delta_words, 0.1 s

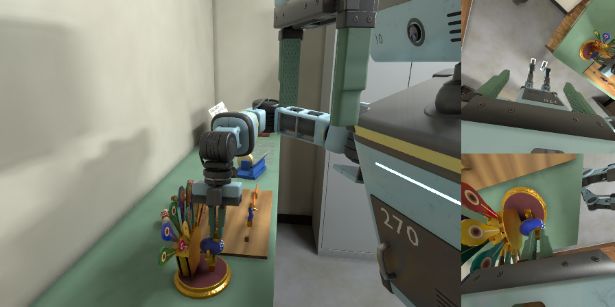R -37 391 656, -3 98 -17, 98 0 -19, 8. L 80 38 306, 0 100 0, -20 0 98, 110. Base. Camera 525, 0 28 96, 100 1 0

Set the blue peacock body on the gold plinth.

R right 1 down 3 tipright 1 close 8 L right 0
